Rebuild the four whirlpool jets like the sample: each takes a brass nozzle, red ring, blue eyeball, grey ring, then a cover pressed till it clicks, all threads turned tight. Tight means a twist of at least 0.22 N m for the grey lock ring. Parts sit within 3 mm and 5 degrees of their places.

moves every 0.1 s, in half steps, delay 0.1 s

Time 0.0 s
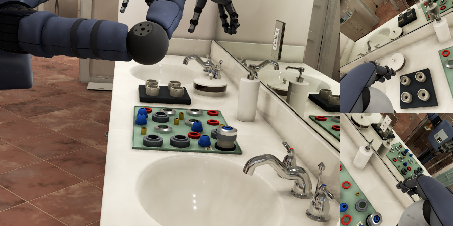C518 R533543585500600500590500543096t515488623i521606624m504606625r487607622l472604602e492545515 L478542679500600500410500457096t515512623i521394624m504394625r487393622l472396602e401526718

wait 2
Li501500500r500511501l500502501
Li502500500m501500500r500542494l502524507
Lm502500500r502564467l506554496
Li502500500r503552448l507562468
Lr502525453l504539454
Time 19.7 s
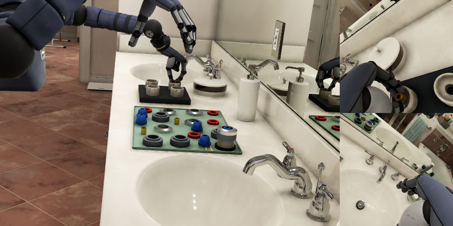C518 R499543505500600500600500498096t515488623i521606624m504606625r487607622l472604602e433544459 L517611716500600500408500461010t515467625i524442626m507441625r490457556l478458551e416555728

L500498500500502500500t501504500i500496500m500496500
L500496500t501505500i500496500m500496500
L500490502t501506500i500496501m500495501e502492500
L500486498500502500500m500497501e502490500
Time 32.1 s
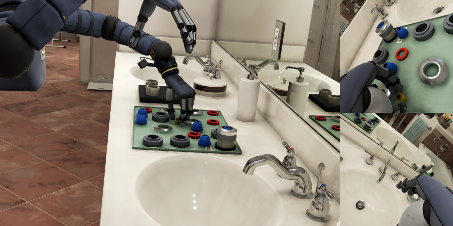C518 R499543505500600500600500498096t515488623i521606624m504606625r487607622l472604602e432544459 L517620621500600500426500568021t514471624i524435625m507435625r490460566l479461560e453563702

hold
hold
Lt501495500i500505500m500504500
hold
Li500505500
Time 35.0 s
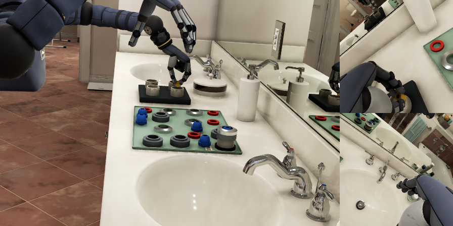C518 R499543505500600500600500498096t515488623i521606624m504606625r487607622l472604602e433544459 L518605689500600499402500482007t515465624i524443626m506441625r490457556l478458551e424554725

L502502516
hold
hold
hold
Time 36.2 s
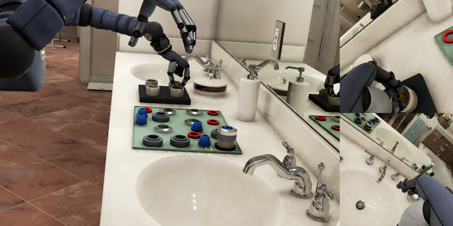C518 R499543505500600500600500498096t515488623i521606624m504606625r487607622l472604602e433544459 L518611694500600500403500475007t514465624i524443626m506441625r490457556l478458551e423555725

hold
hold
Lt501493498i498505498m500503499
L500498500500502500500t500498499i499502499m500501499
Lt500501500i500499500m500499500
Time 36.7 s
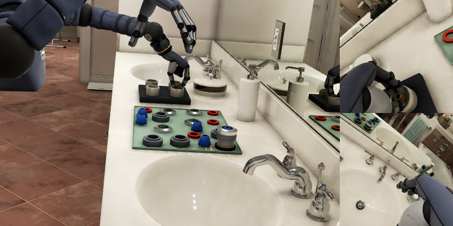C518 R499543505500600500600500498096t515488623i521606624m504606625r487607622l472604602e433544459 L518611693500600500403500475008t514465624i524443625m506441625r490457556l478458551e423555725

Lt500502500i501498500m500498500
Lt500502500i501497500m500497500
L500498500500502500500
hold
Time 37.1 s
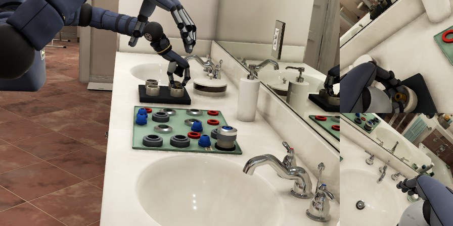C518 R499543505500600500600500498096t515488623i521606624m504606625r487607622l472604602e433544459 L518611693500600500403500476011t514466624i524441625m506440624r490457556l478458551e423555725

L500496500t500503500i500498500m500497500
L500492500500502500500t500502500m500497501
L500484498t500501500m500500501
L506476489500500500500i500498500r500502502l500501501
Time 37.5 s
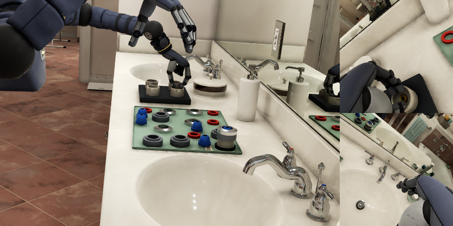C518 R499543505500600500600500498096t515488623i521606624m504606625r487607622l472604602e433544459 L519609693500600500402500478015t514469624i524439625m506437625r490457556l478458551e423555725

L512472475500498500500r500501504l501503503
L521484450500496500500r500503505l501502505
L529500435t501500501r500501506l500501503
L520504454500498500500m500499500l500500502
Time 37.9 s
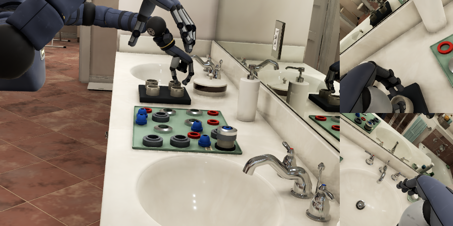C518 R499543505500600500600500498096t515488623i521606624m504606625r487607622l472604602e433544459 L522605686500600500403500476016t514469624i524438625m506438625r490459560l479461555e427554723

L508502483i499500500r500499504l500500502
Lr500500502
Lr500500502
L498500502l501500502
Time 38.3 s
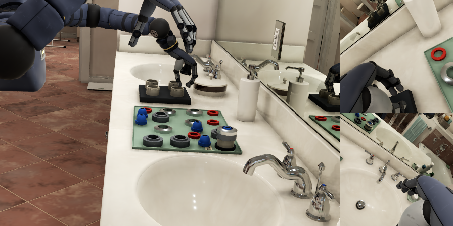C518 R499543505500600500600500498096t515488623i521606624m504606625r487607622l472604602e433544459 L524606682500600500403500475016t515469625i524437625m506437625r490459565l478461557e432555721

Lr500500501
Lt500501500i500498501m500501500
Lt499510502i499487503m500508494
Lt499526502i497472503m499518476
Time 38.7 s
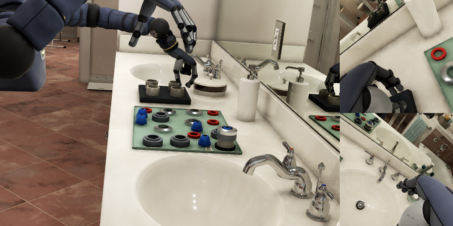C518 R499543505500600500600500498096t515488623i521606624m504606625r487607622l472604602e433544459 L524606682500600500403500475017t515469625i524436626m506438625r490460566l479461559e432555721

Lt500537499i496464499m500519459
Lt501534496i493470495m500509461l500500501
Lt501521496m501502476
Lm501500491
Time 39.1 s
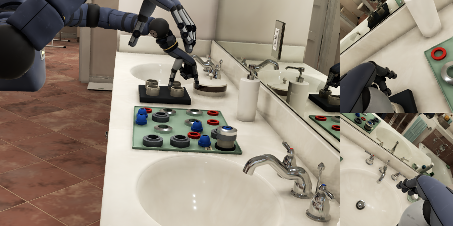C518 R499543505500600500600500498096t515488623i521606624m504606625r487607622l472604602e433544459 L524606682500600500403500475064t515507624i518399625m506457582r490460566l479461559e432555721

Lm501500495
Li499497499m500499496
hold
hold
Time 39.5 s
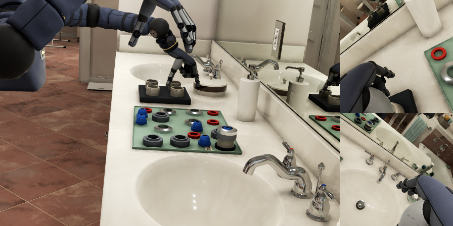C518 R499543505500600500600500498096t515488623i521606624m504606625r487607622l472604602e433544459 L524606682500600500403500475071t515512623i515396624m506456575r490460566l479461560e432555721

hold
L500498498t500498501i500501500
L508494485500502500500t500486502i500509502e513488494
L517490466500504500500t500484500i500511501e526488485
L526498441500514500500t500487501i500515497
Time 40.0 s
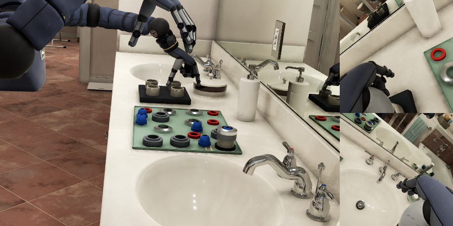C518 R499543505500600500600500498096t515488623i521606624m504606625r487607622l472604602e433544459 L524605681500600500403500476068t515510624i515397624m506456574r490460566l479461560e433554720

L536512418500524500500i500512493
L544526401500530500500i501514484
L549536392500534500500t500501497i500510485
L552540390500534500500t500497494i500504493
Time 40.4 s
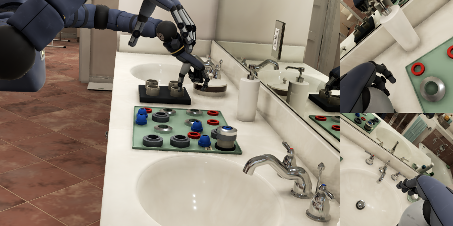C518 R499543505500600500600500498096t515488623i521606624m504606625r487607622l472604602e433545459 L532607665500600500400500491044t515496625i515416618m506456574r490460566l479461560e443556713

L550540390500534498500t500492487i500501497e563520428
L545538397500532498500t501489485e554516429
L541532411500530498500t501492497i501504497m500500499r500500499l500500499e546518432
L532528432500524498500t499504504i500500499m500501500r500500501l501500500e534516444
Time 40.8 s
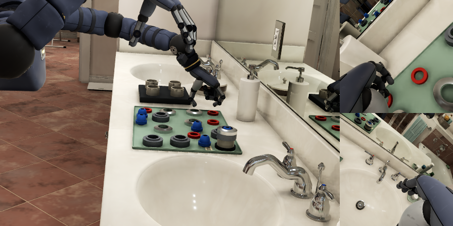C518 R499543505500600500600500498096t515488623i521606624m504606625r487607622l472604602e432544459 L542616641499600500401499516034t516488614i516422608m506456574r490460566l479461560e457560698

L521522450498516500500t500500499l501500500
L512512475498508500500t499501496i500500501r500500501l500500501
Lt500496496i501503499m500500499r500500498l500500499
Lt500498495i500500501m500499500r500500499l499500500
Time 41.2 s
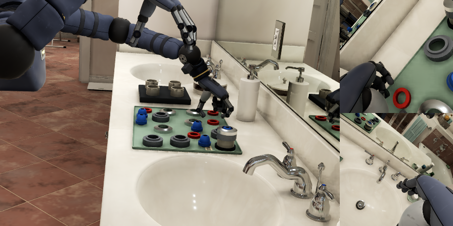C518 R499543505500600500600500498096t515488623i521606624m504606625r487607622l472604602e433544459 L548621630499600500404499529032t516486613i516422607m506457574r490460566l479461560e462563688

Lt500498499i500501500m500500499l500500499
Lt500500496i499498500m500500501r500500501l500500501
Lt500500497
L500506500i500498500
L498518500
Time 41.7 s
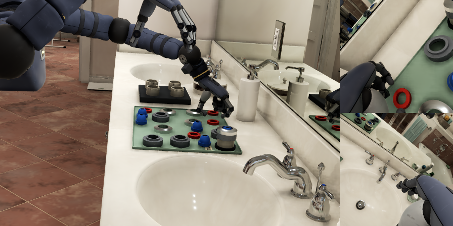C518 R499543505500600500600500498096t515488623i521606624m504606625r487607622l472604602e433544459 L548621630500600500404500529029t516484608i516423607m506457574r490460566l478461560e462563688

L498526500
L500522500
L500514500
hold
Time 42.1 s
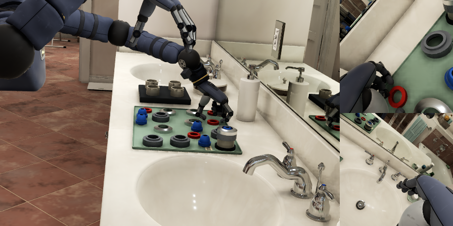C518 R499543505500600500600500498096t515488623i521606624m504606625r487607622l472604602e433544459 L547625630500600500404500529030t516484607i516422607m506457575r490460566l478461560e462565688

hold
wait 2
Lt500497499i500504500
Lt501495499i501505500
Lt501495500
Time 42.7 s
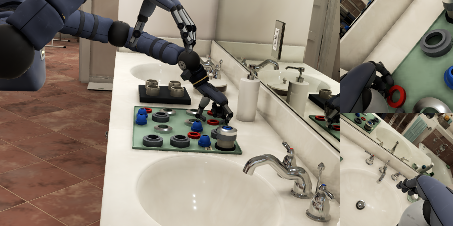C518 R499543505500600500600500498096t515488623i521606624m504606625r487607622l472604602e433544459 L547626630500600500404500529029t516483607i516423607m506457575r490460566l478461560e462566687

Lt501496500i501505500
Li500505500
Lt500498500i500505500
Lt500502500i500501500
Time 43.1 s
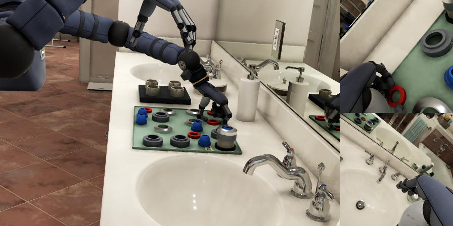C518 R499543505500600500600500498096t515488623i521606624m504606625r487607622l472604602e433544459 L547625630500600500404500529021t517478606i517429608m506457575r490460566l478461560e462566688

Lt500499500i501502499m500500498r500500499l500500499
L500500502t500498499i501503498m500500497r500500497l501500497
L497490506t500496499i500504499m500500497
L492478513500498500500t500496499i500505499m500500497r500500497
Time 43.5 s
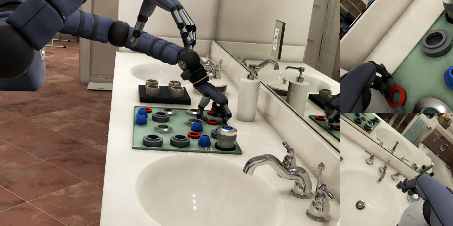C518 R499543505500600500600500498096t515488623i521606624m504606625r487607622l472604602e433544459 L547625630500600500404500529021t517479606i517430607m506457573r490460565l478461559e462566688

L479468531500490500500t500496499m500500497r500500497l500500497
L467464552500484500500t500495499i501507498m500500497
L453466576500480500500t500494498m500500497r500500497e458474569
L443470591500476500500t500493498i501508497m500500497r500500497l501499498
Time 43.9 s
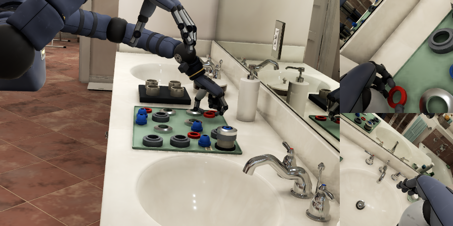C518 R499543505500600500600500498096t515488623i521606624m504606625r487607622l472604602e433544459 L543619636500600500403500523020t517478607i517430608m506457569r490460561l479461555e458563695

L438474598500474500500
L438478598500474502500m500500497r500499497l501499498
L438482598500474502500
L438484598500474502500m500499497l500499498e423484560
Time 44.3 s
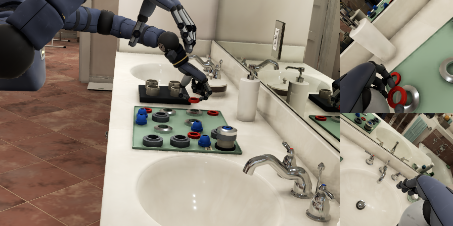C518 R499543505500600500600500498096t515488623i521606624m504606625r487607622l472604602e433544459 L531614657501600500400501504020t517478607i517430608m506457566r491460559l479460553e445559711

L436486598502474502500e422482554
L438486600502474500500r499499499l499499499e419486547
L438488600500476500500e418486541
L438490598500476502500e412484538
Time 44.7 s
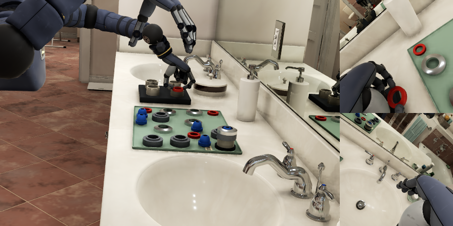C518 R499543505500600500600500498096t515488623i521606624m504606625r487607622l472604602e432544459 L517610678501600500401501485021t517478607i517430608m506456563r490459557l479459551e427556723

L436492598500474502500r500499499e417486529
L438492598500474500500
L443496591500476500500
L451500580500480502500
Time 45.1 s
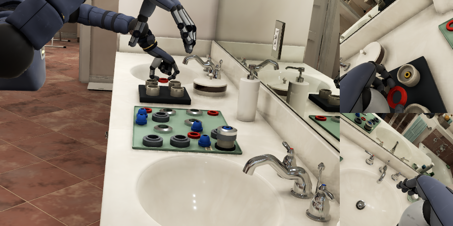C518 R499543505500600500600500498096t515488623i521606624m504606625r487607622l472604602e432544459 L503608700501600500406500466021t517478607i517430608m506456563r490458556l478459551e408553730

L461504563500484502500
L472506545502488500500
L485506522502494500500
hold
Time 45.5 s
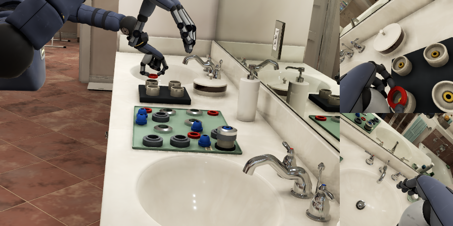C518 R499543505500600500600500498096t515488623i521606624m504606625r487607622l472604602e432544459 L494609714500600500411500455021t517478607i517430608m506456563r490457556l478459551e397551732

hold
hold
L502508500
L504518503
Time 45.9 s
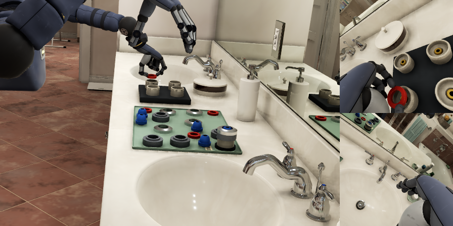C518 R499543505500600500600500498096t515488623i521606624m504606625r487607622l472604602e432544459 L494609714500600500411500454021t517478607i517430608m506456563r490457556l478459551e396551732

L502520500
L502514500
L500510500
L498506500
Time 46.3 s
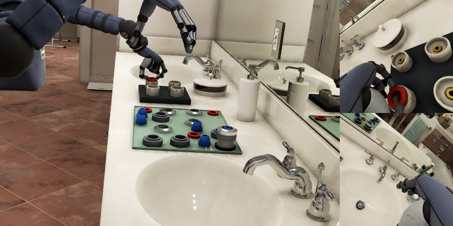C518 R499543505500600500600500498096t515488623i521606624m504606625r487607622l472604602e432544459 L494613715500600500411500454021t517478607i517430608m506456563r490457556l478459551e397552731

hold
hold
hold
L500500500t500497499i501504499
Lt500500499i500501500
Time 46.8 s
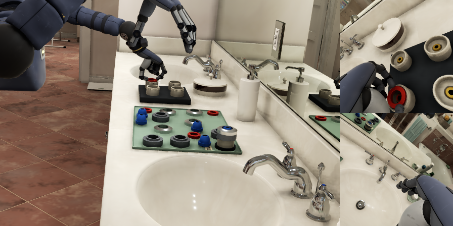C518 R499543505500600500600500498096t515488623i521606624m504606625r487607622l472604602e432544459 L494614715500600500411500454021t517478607i517430608m506456563r490457556l478459551e397552731

Lt500502500i500498500
Lt500503500i500497500
L500500500500502500500t499505501i499495500m500500501r500500501
L500498498t499505500i499493499m500501505r500502503l501501504
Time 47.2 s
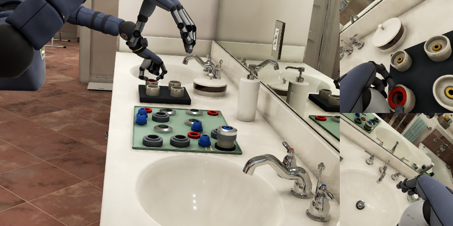C518 R499543505500600500600500498096t515488623i521606624m504606625r487607622l472604602e432544459 L494614715500600500411500454023t517480607i517428608m506456563r490457556l478459551e397552731

L500490486t499503500m500502507r500502506l500501503
L498484467i500497500m500501507r500501504l501502506
L496484441500496500500m500500506r500500503
L497490419500490500500m500499504r500500502l501501504
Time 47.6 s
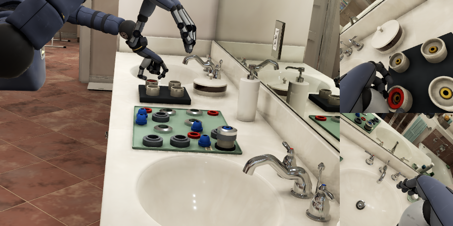C518 R499543505500600500600500498096t515488623i521606624m504606625r487607622l472604602e432544459 L494612711500600500411500455030t516484607i516422607m506457570r490459561l478460555e398552731

L496496398500488500500r500500502e558506492
L496502386500488500500r500500502l500500502
L496504384500488500500m500500501r500500502
L494510382500488502500r500500502
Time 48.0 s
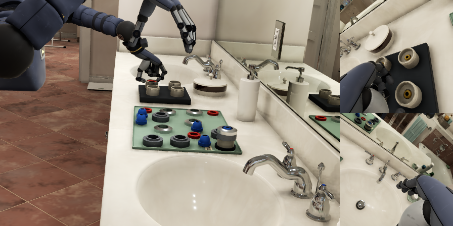C518 R499543505500600500600500498096t515488623i521606624m504606625r487607622l472604602e432544459 L493611691501600500415501448030t516484607i516422608m506456573r490459563l479461559e409554730

L494514382500488502500r500500502e605526456
L496518386500488500500e607526444
L496520396500488500500e595530441
L495524408500490500500e581534439
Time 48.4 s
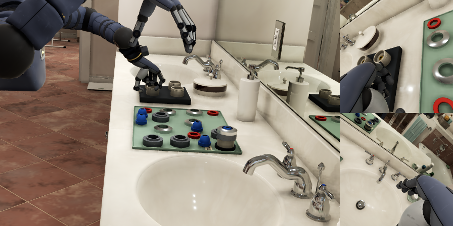C518 R499543505500600500600500498096t515488623i521606624m504606625r487607622l472604602e433544459 L492614666500600500420500440030t516484607i516422608m506457574r490459566l478461560e431560721

L497530435500492500500e555530453
L497532461500494502500
L499520482
hold
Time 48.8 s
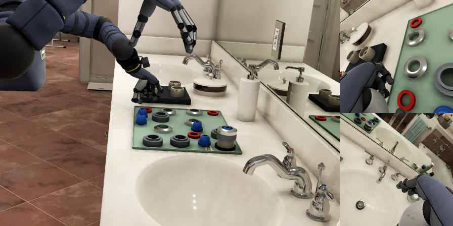C518 R499543505500600500600500498096t515488623i521606624m504606625r487607622l472604602e432544459 L491620651500600501424500435030t516484607i516422608m506457574r490459566l479461560e444566710

hold
hold
L500514500
L500526500
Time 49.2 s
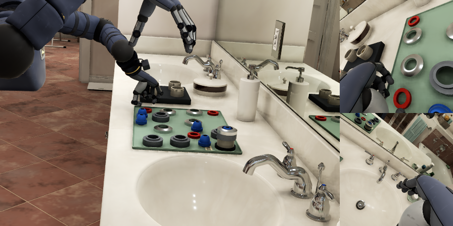C518 R499543505500600500600500498096t515488623i521606624m504606625r487607622l472604602e432544459 L492620650500600500424500435030t516484607i516422608m506457574r490459566l479461560e444567709

L498526500
L498518502
hold
L500502500
